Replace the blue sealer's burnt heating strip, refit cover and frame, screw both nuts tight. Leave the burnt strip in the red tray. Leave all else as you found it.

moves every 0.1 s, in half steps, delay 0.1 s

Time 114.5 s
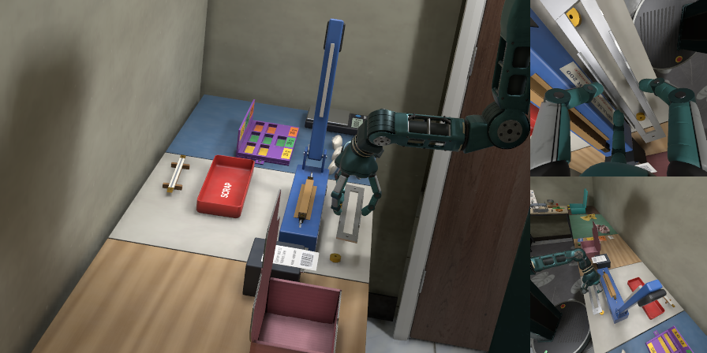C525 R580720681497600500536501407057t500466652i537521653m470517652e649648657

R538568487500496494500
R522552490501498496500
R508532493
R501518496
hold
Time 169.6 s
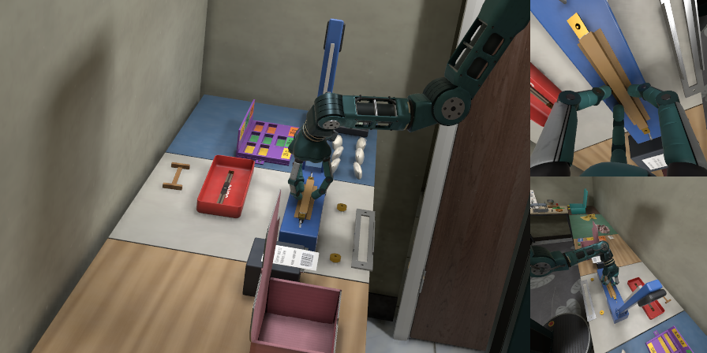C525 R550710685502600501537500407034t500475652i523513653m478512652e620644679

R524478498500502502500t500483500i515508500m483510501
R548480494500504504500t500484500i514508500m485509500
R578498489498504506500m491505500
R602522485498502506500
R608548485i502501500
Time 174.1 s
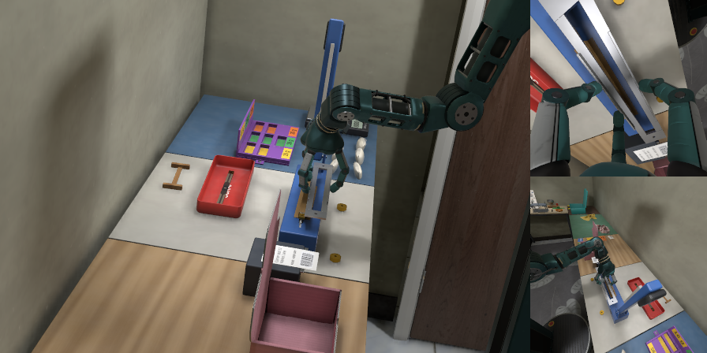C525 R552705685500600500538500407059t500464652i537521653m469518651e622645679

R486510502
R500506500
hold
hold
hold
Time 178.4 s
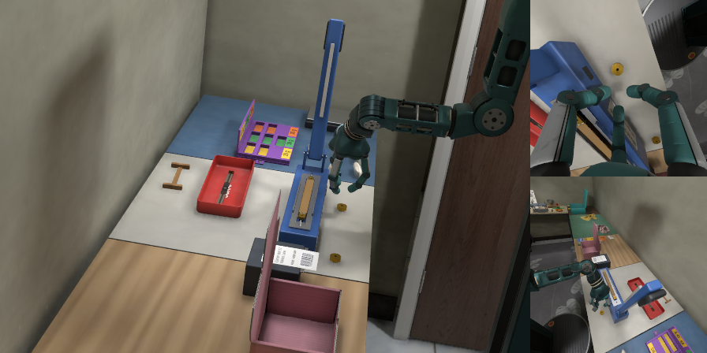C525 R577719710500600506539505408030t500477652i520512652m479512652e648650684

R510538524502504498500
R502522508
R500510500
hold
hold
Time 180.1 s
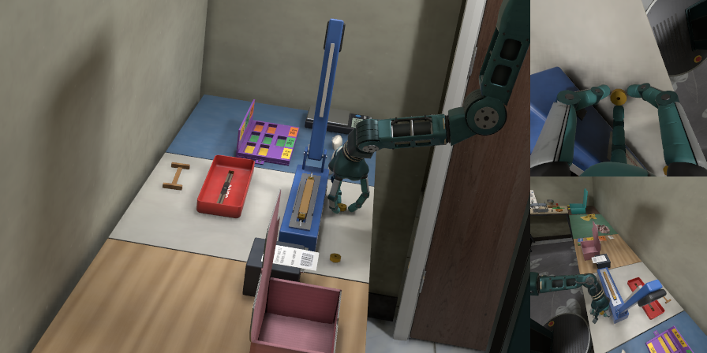C525 R578732714501600506537506407031t500476653i521512653m479512652e644650684

Rt500509500i493496500m507496500
Rt500506500m509495500
Rt500506500m504498500
Rt500503498i496498498m502499499
Rt500507496i492495495m506497496
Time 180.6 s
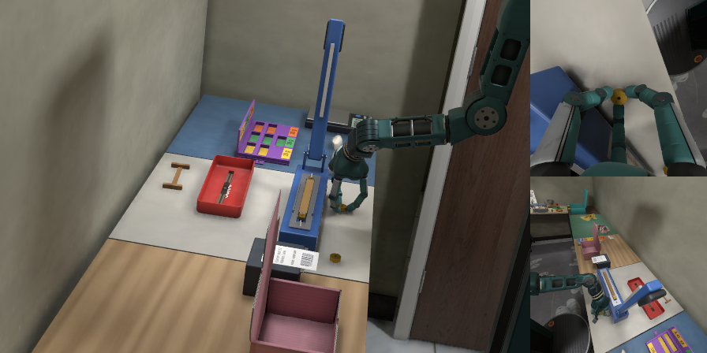C525 R578732714501600506537506407022t500481654i517510654m483510653e644650684

R502500500t500509495i489493493m510494494
R500494500i490494495
R498482500t500508497
R498462500502500500500m509495496
R498442498504502500500
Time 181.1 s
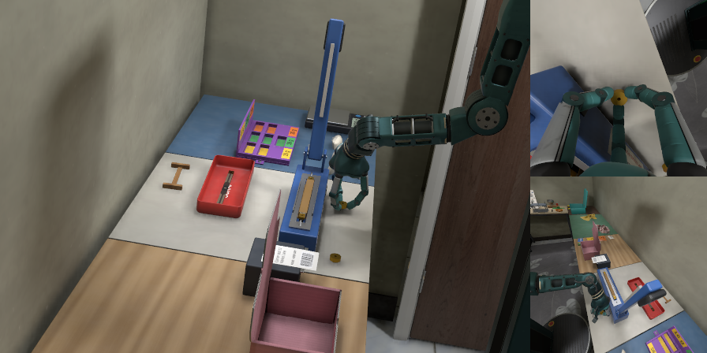C525 R578728714501600507537506407020t500482652i516509652m484509652e646650684

R484420496508512502500
R466410498510524504500
R440412502508536504500
R420426509506540502500
R418448515504532500500
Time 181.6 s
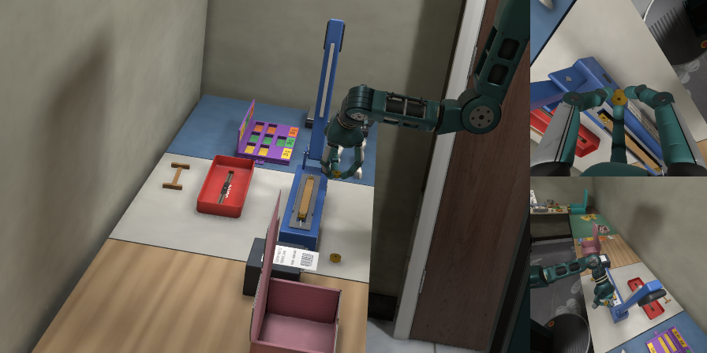C525 R567705714500599514513514402020t500482652i516509652m484509652e634648685

R430472517500520500500
R458492514498510500500
R484502506
R498504500
hold
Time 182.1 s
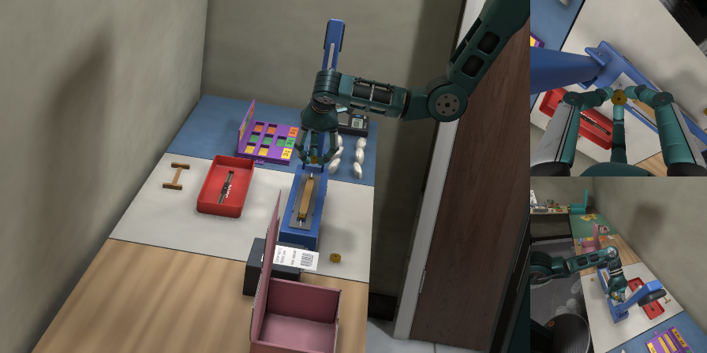C525 R556703717502599514503514401020t500482652i516509652m484509652e621645686

hold
hold
hold
hold
hold
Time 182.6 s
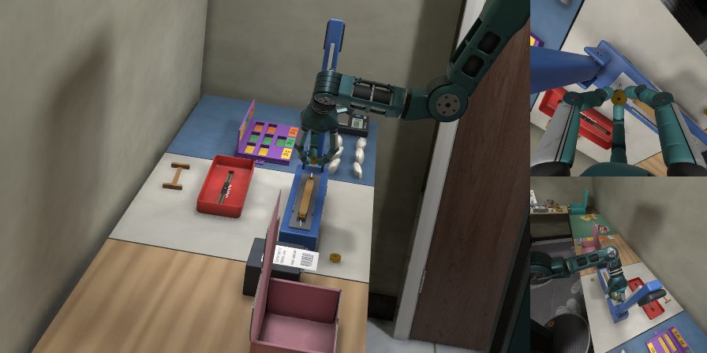C525 R556703717502599514503514401020t500482652i516509652m484509652e621645686

R500508502
R500518504
R500524502
R500526500
R500522500
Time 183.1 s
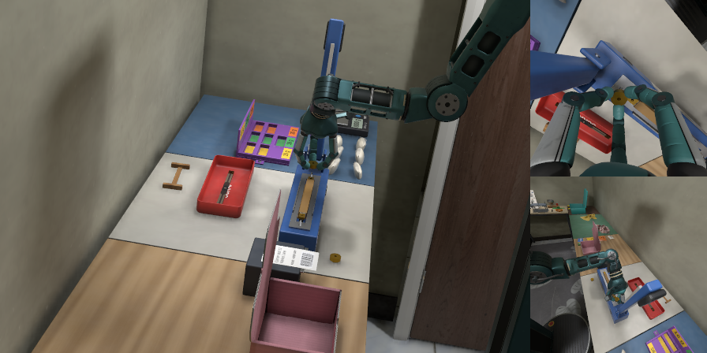C525 R556708717502599514503514401020t500482652i516509652m484509652e621645686

R500516500
R500516500
R500516500
hold
hold
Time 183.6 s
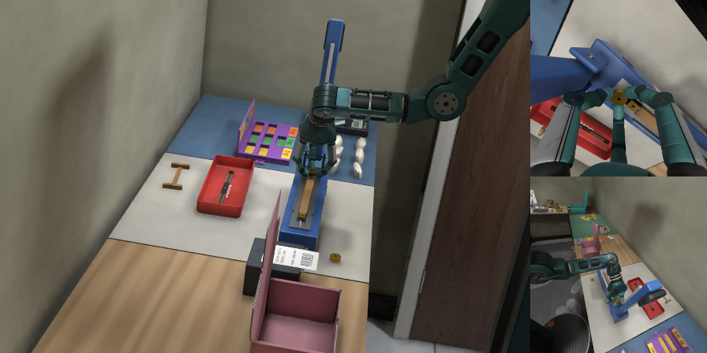C525 R556712717502599514503514401020t500482652i516509652m484509652e620645686

hold
Rt500504499i495497498m505497498
R500498500t500500499i499500500m501500500
R500496500t500499500i501500500m499500500
R500494500t500498500i501501500m499501500
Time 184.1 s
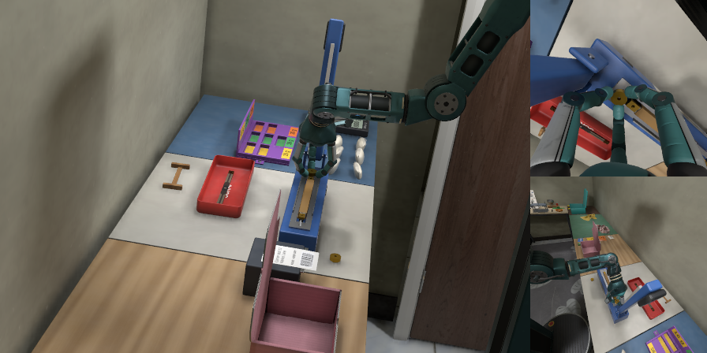C525 R556711717502599514503514401023t500481653i518510653m483510653e620645686

R500484500t500498500i502501500m498501500
R500476500t500497500i502501500m498501500
R500482500t500496500i503502500m497502500
hold
hold
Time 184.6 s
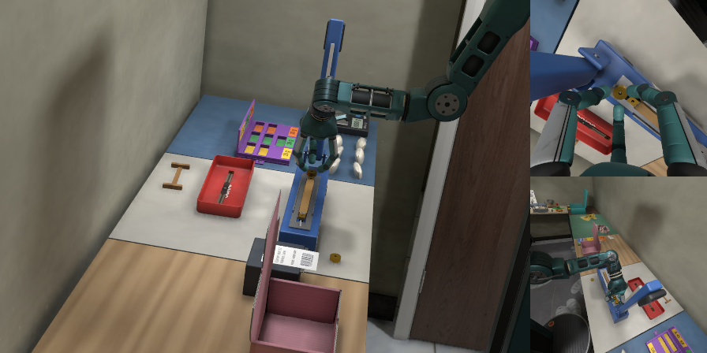C525 R556707718502599514503514401031t500476653i521512653m480512653e621645686

hold
R500500500498488498500t500504500i496498500m503498500
R500502500496476498500t500506500i495497500m505497500
R500502500496472498500t500506500i495497500
R500502500496472498500t500505500i495497500m505497500
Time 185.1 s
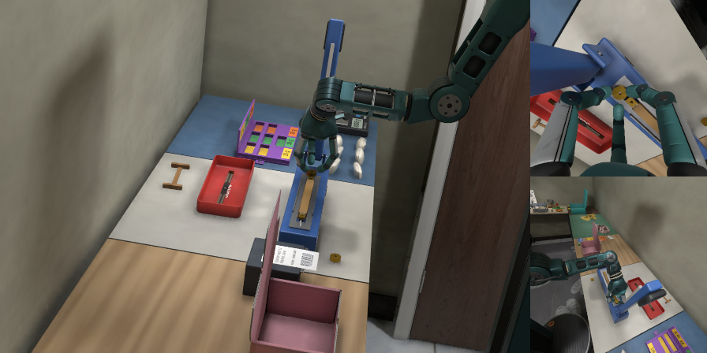C525 R556708717502599512518511402022t500481653i517510653m483510653e624646686

R500502502494472498500t500505498i493496497m506497497
R500502502494472498500t500514493i482489489m517490490
R500502500496472498500t500501500i499500500m501499500
R500506500496482500500t500497502
R500516500496532504500
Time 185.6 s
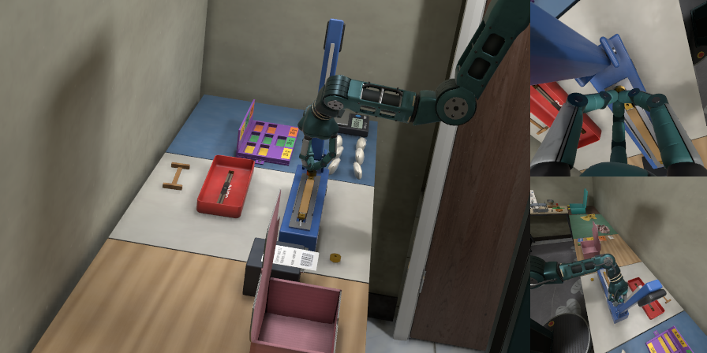C525 R556709718501600508541506409008t500487651i510506651m490506651e628647687

R500526498498586506500
R500520498500612506500
R500516498502618506500i503501502m497502502
R498512498502620506500m497502503
R498506500502602504500i504502503m496502503
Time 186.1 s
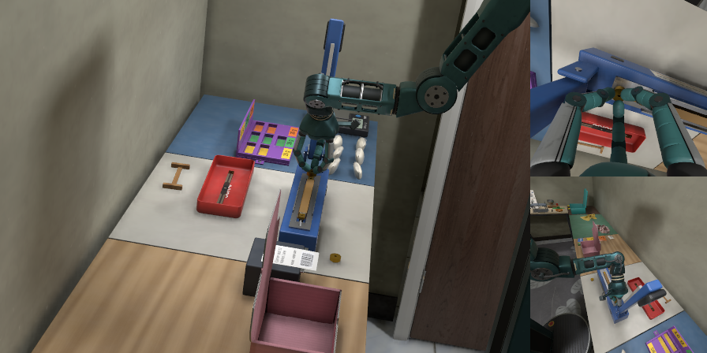C525 R556709718500600507448506415011t500485653i511507650m489506651e611640689

R498488500500520500500
R498472500500434494500i505503504m495503503
R502480498500392492500i501501501m499501500
R504500498500384492500i499499499m501499499
R504512500500384492500
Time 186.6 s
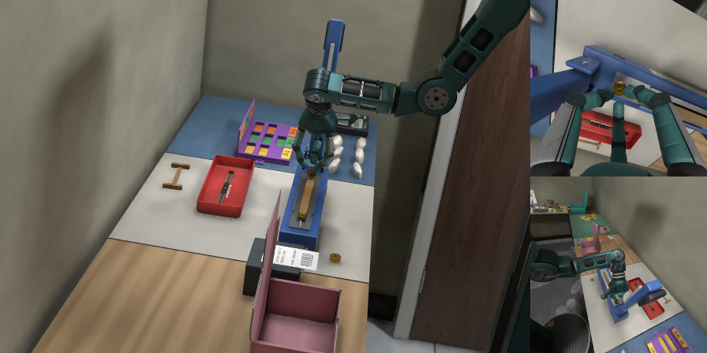C525 R556706717501600506495506400016t500485653i515509654m485508653e620644688

R500518502500400494500
R498526502500482500500
R500530500500570506500
R500518500502608508500
R500514500502618506500
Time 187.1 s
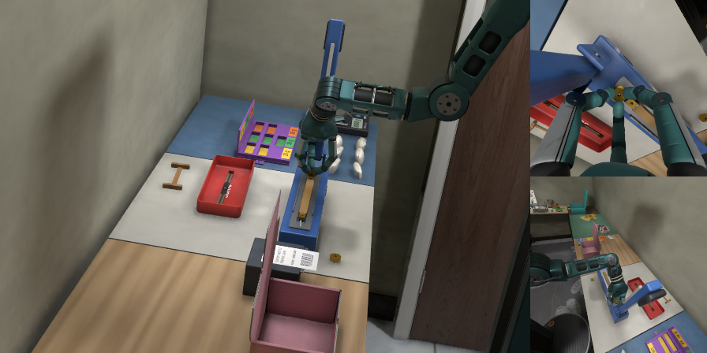C525 R556710718500600507490507401014t500485653i514508652m487507651e618644688

R498510500500620506500
R498504500500604506500
R498486500500522500500m499501502
R498468500500434494500i499500502
R504478498500392492500i499500501m500500501
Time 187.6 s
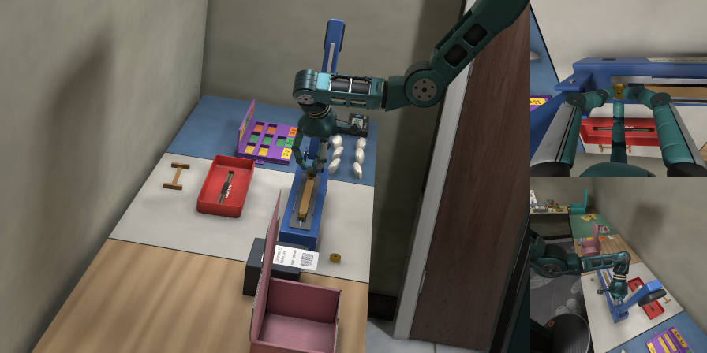C525 R555707718501600506453506412015t500485653i514508653m486508653e612641689

R506500498500384492500m501500499
R504514500500384492500i500500499
R502520502500400494500
R500526502500482500500
R498530500500570506500
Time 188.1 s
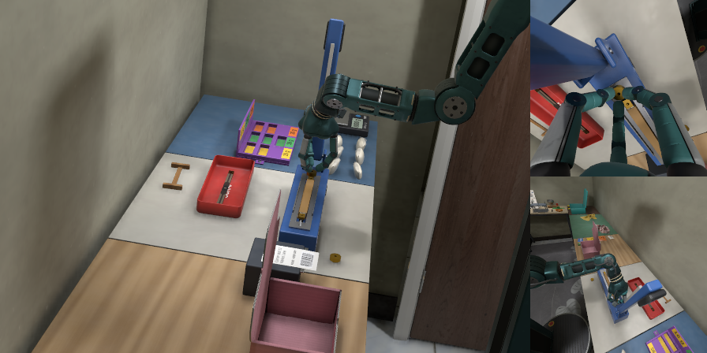C525 R556709717501600506530506405013t500485653i513508652m488507651e626646687

R500520500502610506500
R502514500502618506500m497502503
R500510502500620506500
R502504502500604504500i500500501m496503504
R502486502500522498500m495503504
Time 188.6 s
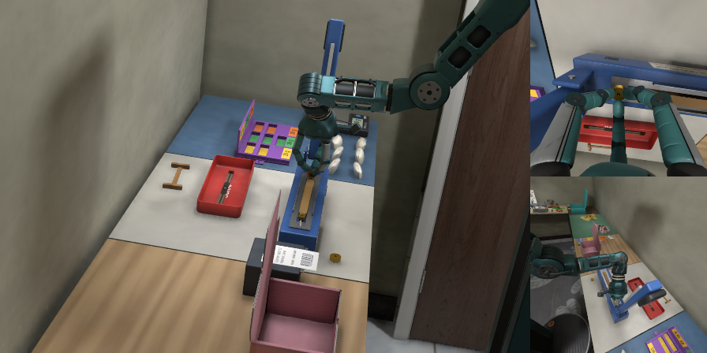C525 R556709717500600506434505425012t500485653i514508652m489506651e608639690

R500470500500434494500m494503504
R502480498500394492500m499501500
R506502498500386492500m501499499
R504514500500384492500
R502516502500392494500m501499499
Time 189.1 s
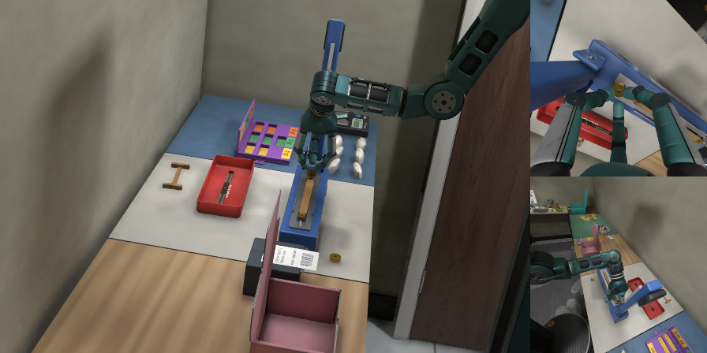C525 R556707717501600506517506402015t500485653i514508653m486508653e623646687

R500510502500432496500
hold
hold
hold
R500500500
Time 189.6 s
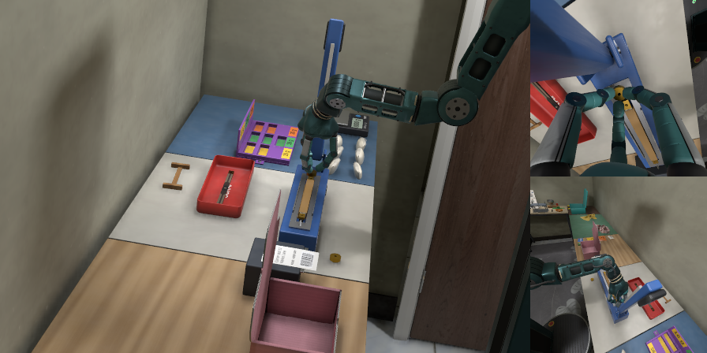C525 R556708718501600507545505411014t500485653i514508653m487508653e628647687

hold
R500510500500526502500
R500524498500572504500
R498522498500606506500
R500516500502616506500
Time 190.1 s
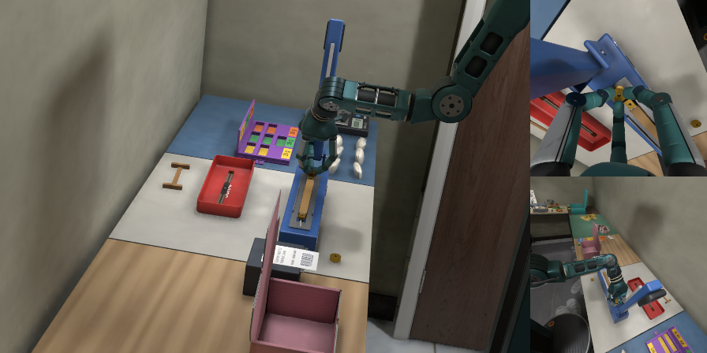C525 R556710717500600506500506400014t500485653i514508652m487507651e620644688

R500512500502618506500
R498508500500618506500
R498496500500566502500m499501501
R498476500500472496500
R500472500498406494500
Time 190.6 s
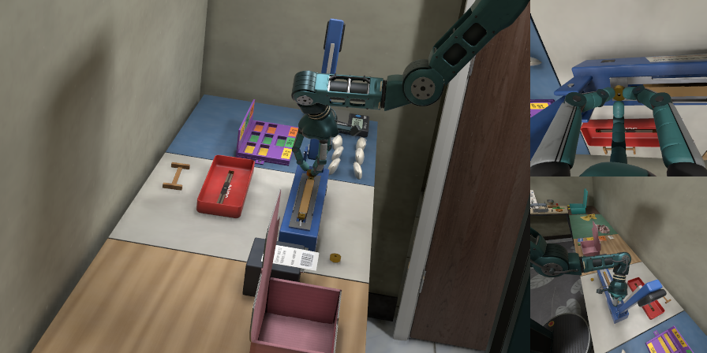C525 R556708718501600507443506418015t500485653i514508653m486508652e610640689

R506490498498386492500
R504508498500382492500m501500500
R502516500500382494500
R500522502500436498500
R498530500500530504500
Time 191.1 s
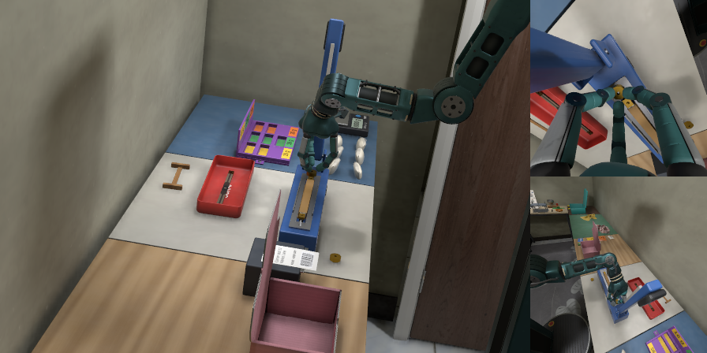C525 R557709718501600507534506406014t500485653i514508653m487508652e627647687

R498524498500594506500
R502518502502616506500m497502502
R502514502502620506500m497502503
R500510502500620506500m496502503
R500496502500568502500
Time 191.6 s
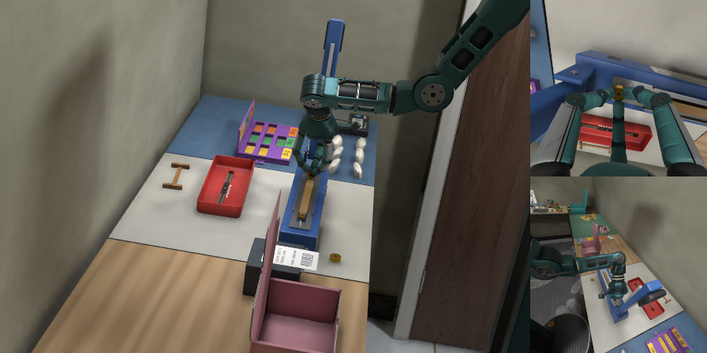C525 R556709717500600507439505421012t500485653i514508652m489506651e609639690

R500476500500474496500m495503503
R500472498500408492500m498501501
R506492498500386492500m501500500
R506508500500384492500m502499499
R502516500500384492500
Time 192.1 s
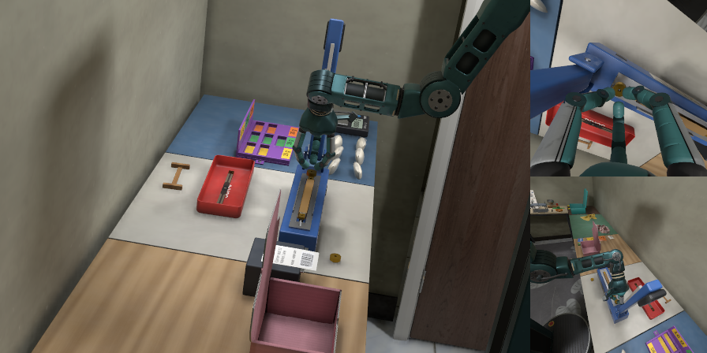C525 R556707717501600507506506400015t500485653i514508653m486508653e621645687

R500522502500436496500
R498530500500530504500
R498526498500594508500
R500516500500616508500
R500512500500620506500
